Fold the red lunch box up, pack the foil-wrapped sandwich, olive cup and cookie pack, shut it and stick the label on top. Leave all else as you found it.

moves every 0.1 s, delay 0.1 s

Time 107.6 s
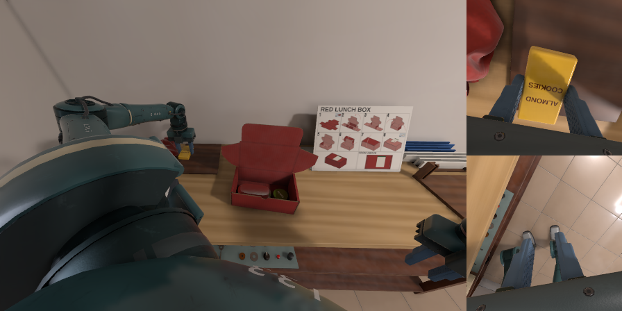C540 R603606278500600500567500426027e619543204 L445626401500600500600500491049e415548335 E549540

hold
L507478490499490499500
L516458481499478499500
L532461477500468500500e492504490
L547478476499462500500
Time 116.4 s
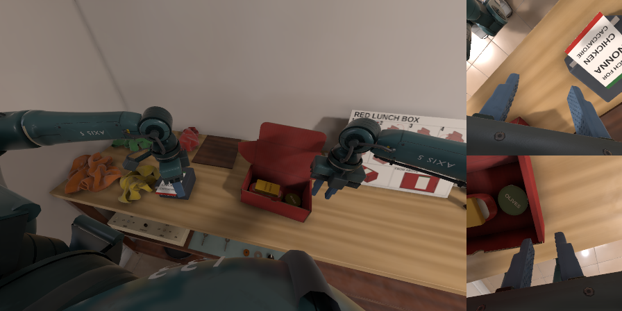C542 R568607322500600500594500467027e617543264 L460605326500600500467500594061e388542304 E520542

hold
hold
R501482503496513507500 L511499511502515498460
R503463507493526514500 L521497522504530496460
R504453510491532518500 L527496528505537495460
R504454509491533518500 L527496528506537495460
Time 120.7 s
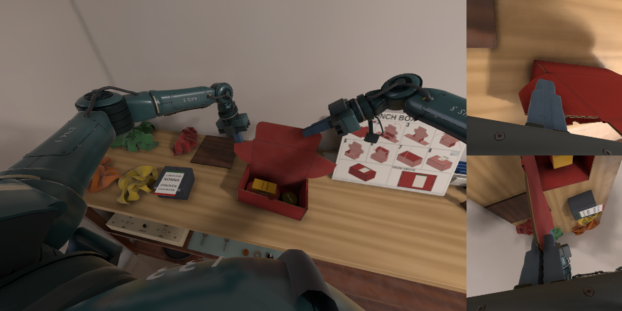C542 R556573355430567526465499406002e615544268 L511604371534594496587466464000e432546332 E520542

L498502475522500494500
L504501475522500495500
L509501477521499496500
L515501479521498498500
L518501482520497499500
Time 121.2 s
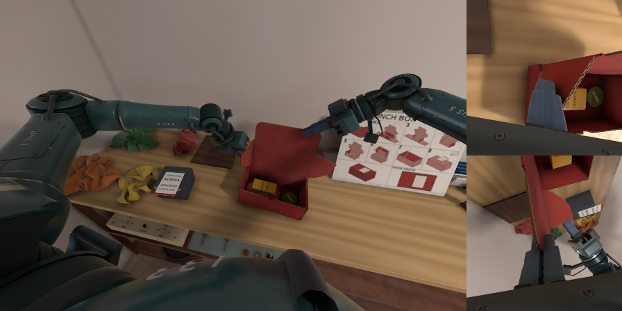C542 R556573355430566525466499406002e615544268 L512604359543585532585475454000e415545326 E520542

L522501486519496500500
L524501491518495501500
L526501497517493502500
L526500502515492503500
L524500507511491505500
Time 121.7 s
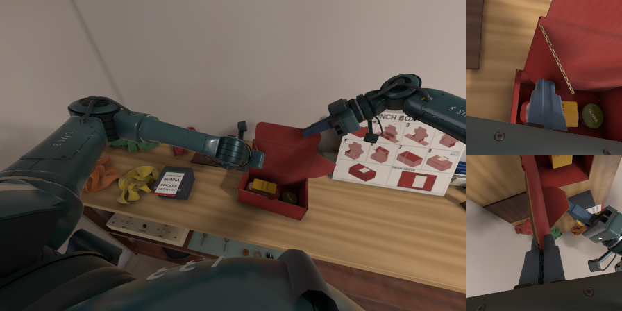C542 R556573355430566525466499406002e614544268 L523604354538569562589491456000e427549331 E520542

L521500510508491506500
L516501512505494504500
L512501511
L507501508
L502500503
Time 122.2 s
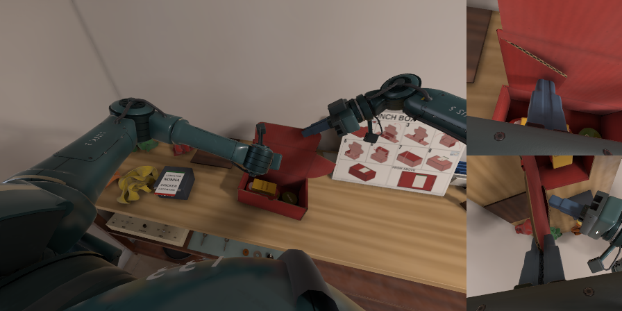C542 R556573355430566525465500406002e615544268 L532604358527564572594500465000e444551334 E520542

L492500493497502499500
L480501485494505497500
L466501484491508495500
L458501488488510494500
L457501497487510494500
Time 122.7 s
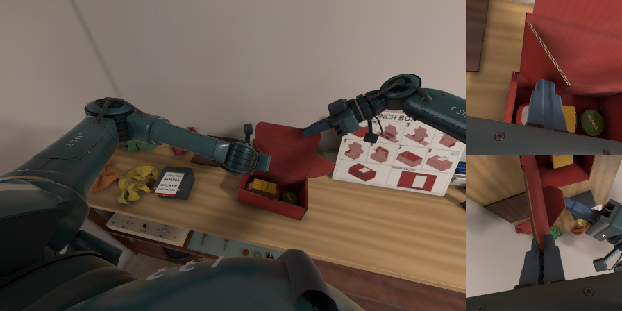C542 R556573355430566526465500406002e614544268 L522603353536569563590492458000e433550332 E520542

L462501503489508496500
L476500505493504497500
hold
L500501501499500500500
hold
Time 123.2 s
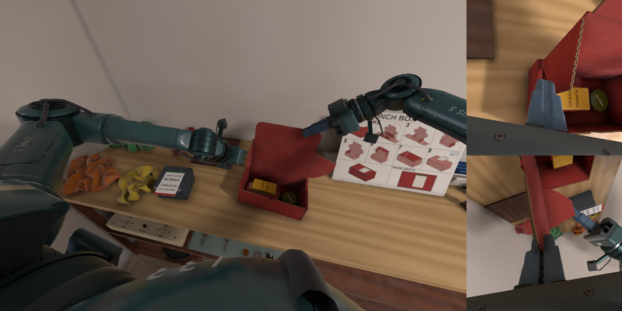C542 R556573355430566526465500406002e615544268 L509603353545574550585481451000e410548323 E520542

hold
R500501501500500500500
hold
hold
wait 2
R500500500
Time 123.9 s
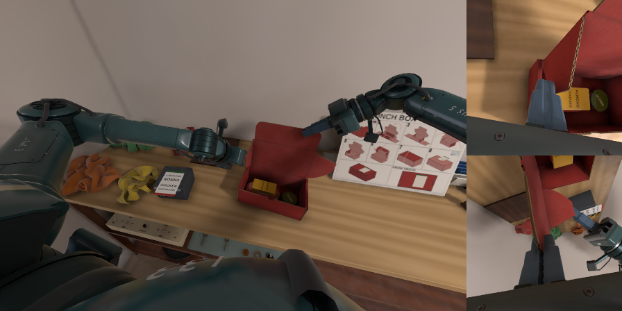C542 R556573355430566525466500406002e614544268 L509603353545574550585481451000e410548323 E520542

hold
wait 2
R500504500499501500518 L496490502487492496526
R500507499499501500522 L493479504474483493500
R502502498500500499500 L492471506469479491500
R508489496 L492472504468479491500
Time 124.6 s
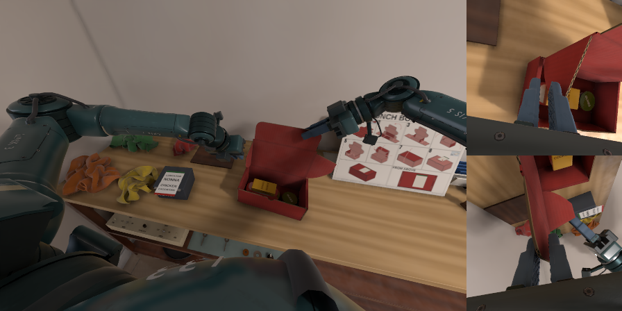C542 R556575355430567525465499406017e615544268 L508598354543582538590467471016e410545323 E520542

R525473490 L491472504468478490500
R541466486502498499500 L493473504468478490500
R551477488506490495500 L497473505467479491500
R550495493510481491476 L501473507468480491500
R546509497513474487500 L505474509468479490500
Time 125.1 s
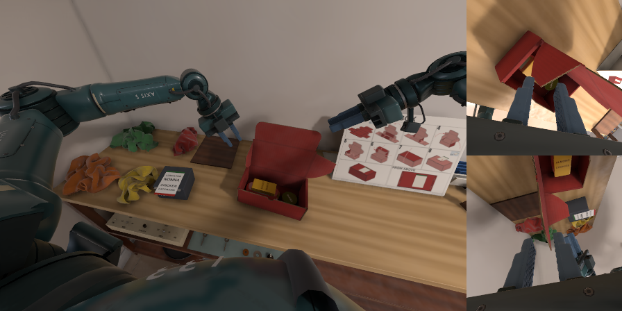C542 R574564350431569523474507404024e619540263 L504584357548588505583453530026e409541322 E520542

R542515498516470485500 L509476510468479490500
R534524499517468483500 L513477510468479491500
R525533501517468483500 L514477510468479491500
R510540504516468484500 L515478510468479491500e513499506
R499543506517468484500 L517480510469480491500e512500505
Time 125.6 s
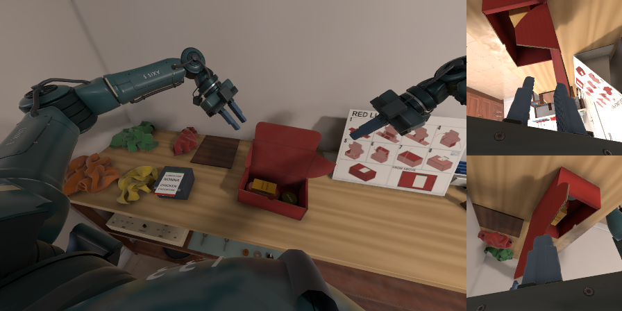C542 R591575349443582510531533411000e614541268 L510571362564574479555475580026e415541326 E520542

R492544506517468484500e495509505 L527486509476484492500e518503508
R491543505517468484500 L537495507483488494500
R489543505517468484500 L540509499491494497500
R490541504516470485500 L536520493497498499486
R493526502511481490500 L530524490
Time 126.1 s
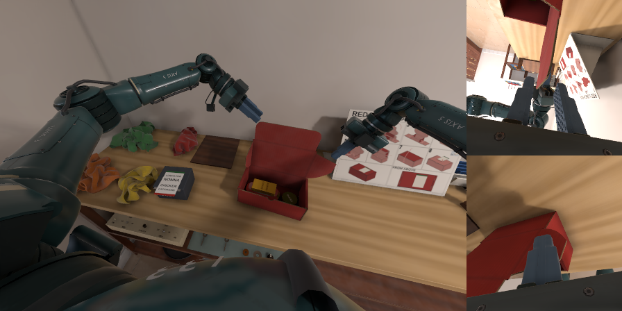C542 R587597352463593510582537456000e612547271 L526569364576558472534500594025e426543330 E520542

L526521491501500500479
L519515493
R499500498 L512509495
R494500492 L506509497
R490501486501500500500
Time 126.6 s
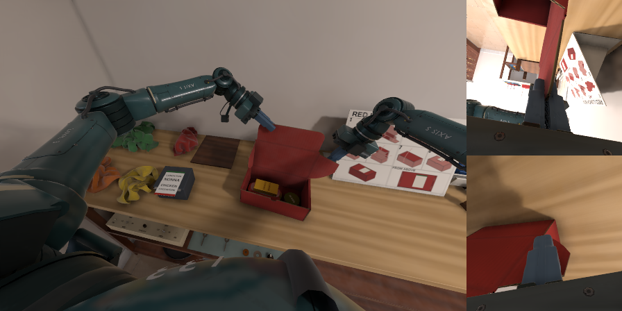C542 R586602352468594512588534468000e613549270 L536575361577558473534499594002e432547332 E520542

R490501481508500497500
R491501479515500494500
R489500478520500492500
R485500480521500491500
R480500484520500490500
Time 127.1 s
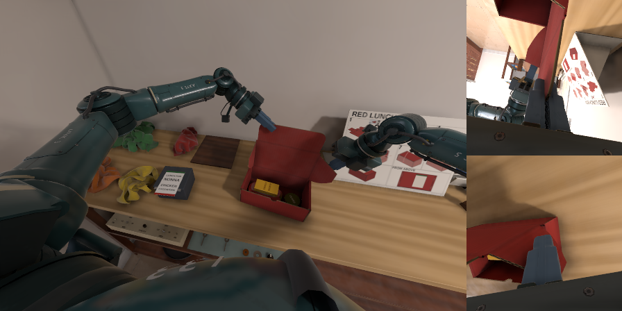C542 R580602342478592533591532475000e623549257 L536575360576558471536500593002e433547332 E520542

R477500488519501490500
R474500493518502489500
R474501497516503489500
R474501504514504488500
R475501509513505488500
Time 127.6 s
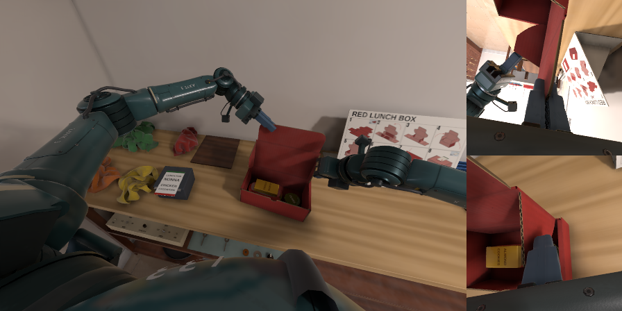C542 R569602338497579562596519480000e626550251 L536575360576558471536499593002e433547332 E520542

R477501515511507488500e476507536
R481501518509508488500
R486500521506509489500
R491500521504508490500
R495500519502505494500
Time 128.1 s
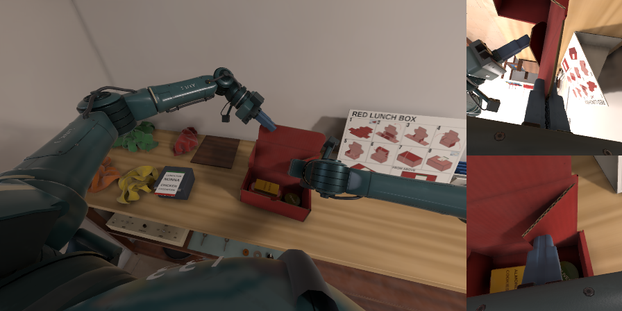C542 R559602345522566572595503469000e614553268 L536575360576558472535499594002e433547332 E520542

R497501516500502498500
R499501511
R501500504
R502500489499498502500
R505501474498495505500
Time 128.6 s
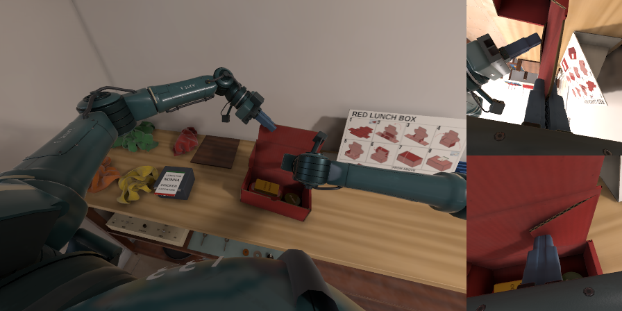C542 R558602350526564572594500466000e609554274 L537575360577558472535499594002e433547332 E520542

R515501465496492509500
R524501464495490512500
R531500470494490513500
R532500478494492511500
R521500489496496507500
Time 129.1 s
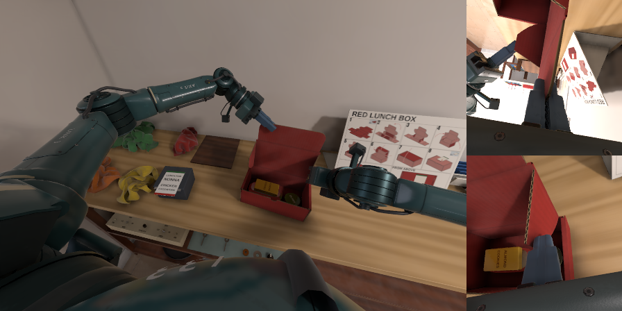C542 R568602334503572569597515480000e625552253 L536575360577558472535499594002e433547332 E520542

R508501497
hold
hold
hold
hold
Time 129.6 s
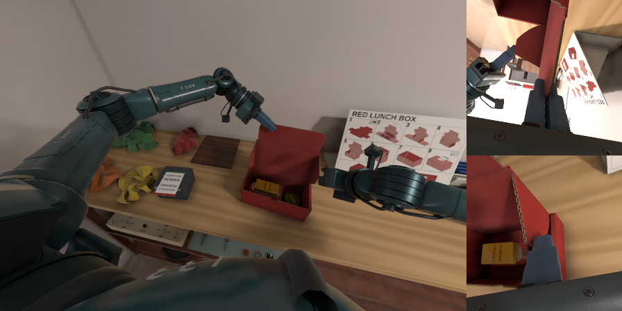C542 R572602332499574567596519481000e629550245 L536575360577558472535499594002e433547332 E520542

hold
R501501501
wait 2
R506490496493511506540 L503510492510499498500
R512478491487522512540 L505512483521500494500
R515469489484528514540 L501516475532500490500
R514471489484528514540 L496518474537500489500
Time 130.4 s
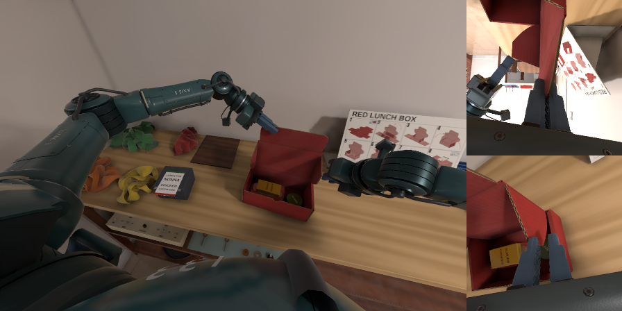C542 R575596329503581558588526460016e629548245 L537575356581557484533478592002e428547331 E520542

R509477493488522511540 L494518478531501490500e467502486
R504484498492515507540 L496517484522501493500
R501488500493511506537 L498516489517501495500
R500487500493510506500 L498516490516501496500e492498496
R501487500494511505500e499497504 L498515489515501496500e492504495
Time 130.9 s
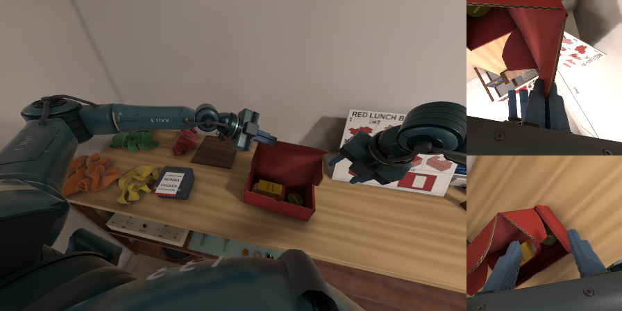C542 R577585326504591541565529430061e628541248 L535579348590542510524432569002e413547325 E520542

R499487502494512505500e495490509 L498516489516501496500e490523493
R496487503493512506500 L499516490517502495500e490541490
R494486504493512507500 L499516491518502495500e494546488
R494486504493513507500 L500516491518502495500e493544485
R492487506492514507500 L500516492520501494500e496544482
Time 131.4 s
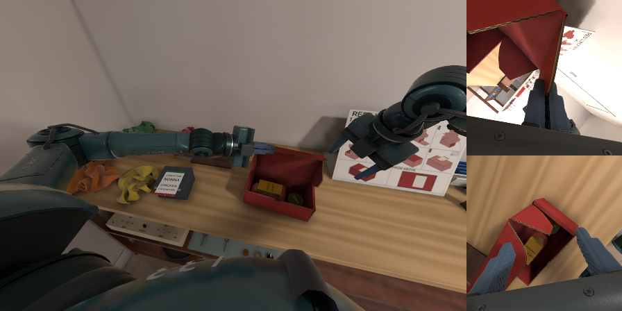C542 R576577326501595530545526415076e625537253 L533583343594526521515411542002e407561320 E520542

R487488509491516508500 L500516494523501493500e498549477
R483489512490519510500 L499516496526500491500
R480493514488521511500 L500517497529501490500
R476500517486525513500 L500517499531500489500
R473507520485527514500 L500514502529500490500
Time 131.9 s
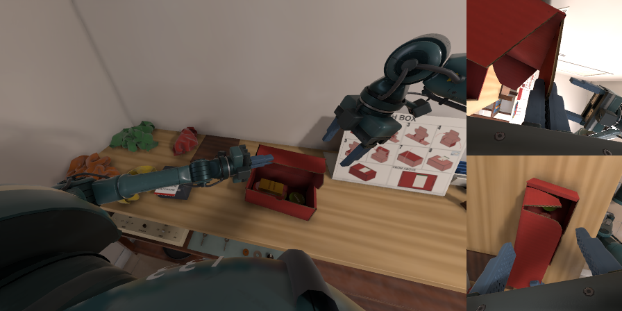C542 R567572332491599513511514402076e617534263 L533590341597498526499400499002e407587306 E520542

R472511521485528515500 L500510503523499492500
R471512521487525513500 L500503503508499498500
R469514522489520510500 L500494501488499505500
R470513521493513507500 L500488501476499509500
R476511516 L500488502473500510500e492474519
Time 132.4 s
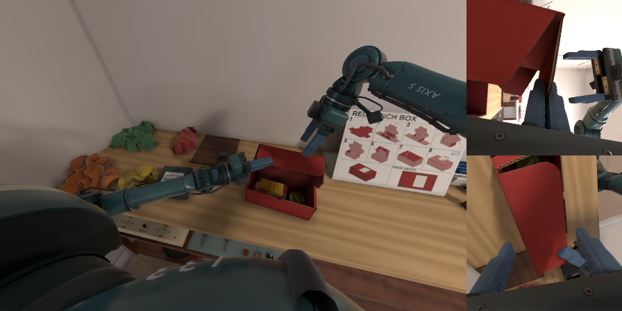C542 R552577343471596497468487406076e604538277 L533591341596492527495401487002e410595300 E520542

R486506510 L500491502479500508500e496480514
R494503504 L500496500488501505500
hold
hold
hold
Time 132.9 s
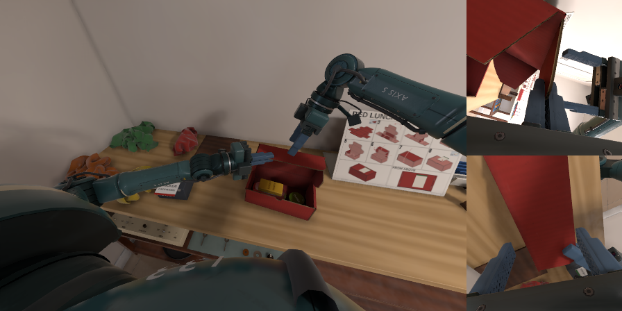C542 R546580346470595497466486407076e598540282 L533588342596507526504401511002e408587306 E520542

hold
hold
R500499500
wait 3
R504508502500500500495
R507516503 L500502500500500500516
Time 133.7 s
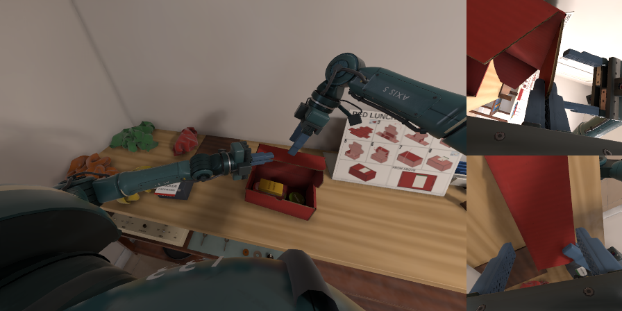C542 R546580346469595497466486407076e598540281 L533588342596507526504401511002e408587306 E520542

R505517502 L499502500
R500512501 L497501499500500501515
R498506500 L487499496
R499503499 L475498493500500500500
R498502496 L461497489
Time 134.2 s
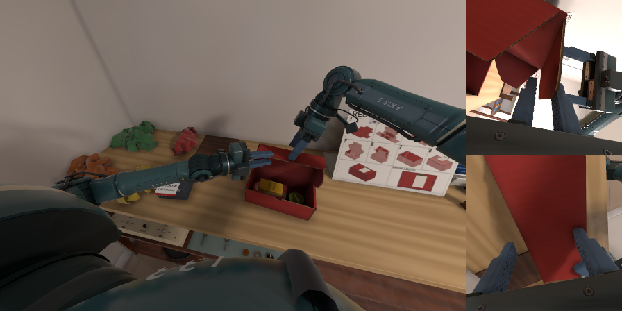C542 R548586347469595497466486407071e599543281 L531589341596508526505401511020e405586305 E520542

R497503493 L452499486500500500480
R497503492 L457514484
R497503492 L472531484
R498503495 L499543486499500500500
L522548489
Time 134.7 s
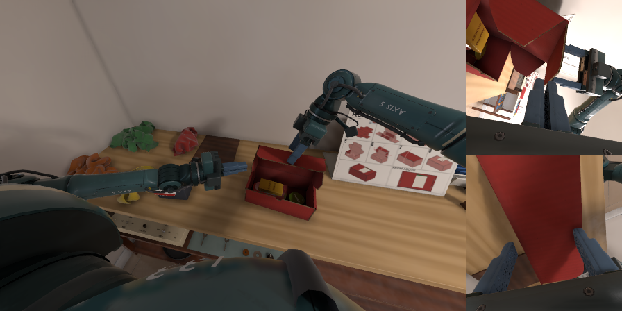C542 R547587344470595497466486407071e601543280 L511594334596508526505401511000e389574295 E520542

L534548493
L535546497
L528536500
R500503499501499499500 L519524502
R497515493508500497500 L509515503499499501500
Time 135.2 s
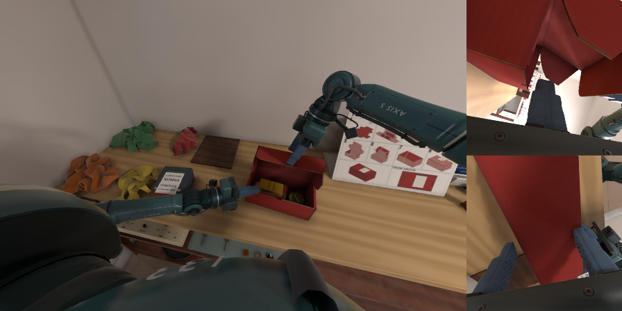C542 R546587343469595497466486407071e601544280 L525617331596507527504401512000e402594294 E520542

R495527486516500494496 L503510502
R495532485520500493500 L500508500499500501500
R497531491521500493486 L500508499
R500526498520500494500e514504487
R501520502519500494488e510503491 Le499503500
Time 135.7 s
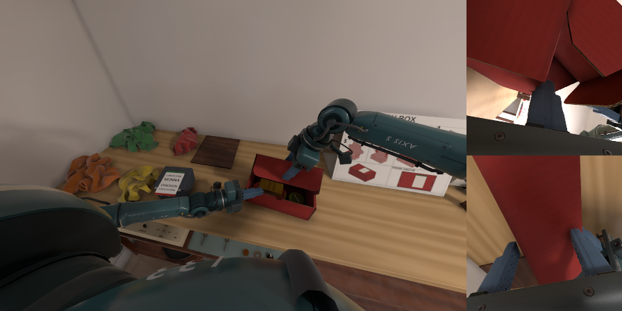C542 R545599339479595522466514407060e610547273 L527620332596506527503401512000e406596295 E520542

R502514505519500493500
R502514505518500493494
R502514503518500493500
R501517500517500494500
R499519497515500495500
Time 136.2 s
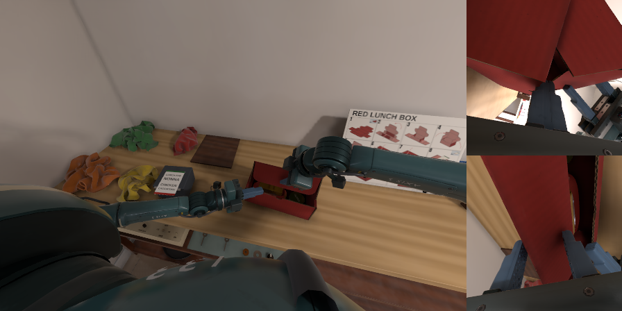C542 R545605340490584553470549418045e614549269 L527619332596506527503401512000e405596295 E520542

R499520494509501497510
R498518492495501501500
R498514492482501506509 L499506499
R499511493473500509500 L494500498
R498511492469500510507 L486493497
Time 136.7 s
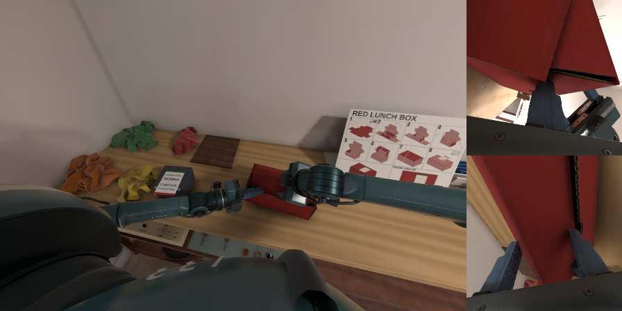C542 R543613336491582556471552420060e614554268 L527619332596506527503401512000e405596295 E520542

R498509493471500510500 L474485494
R497509493475500509500 L465479491
R498508495480500507500 L462478489
R499507498484500505500 L463479489
R500506499490500503500 L471483491
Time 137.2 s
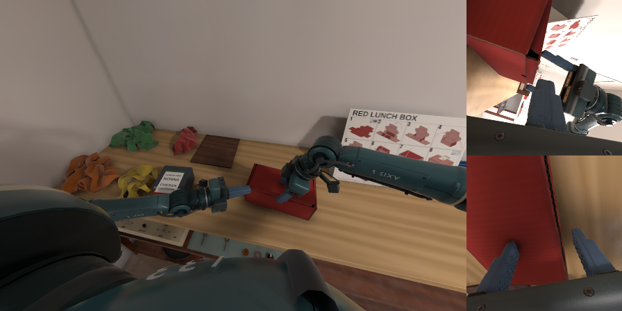C542 R542617332476596514466506406067e610554272 L514611328596508527505401513000e392585290 E520542

R500506500 L481488494
L491494497
hold
R500502500500500500500
hold
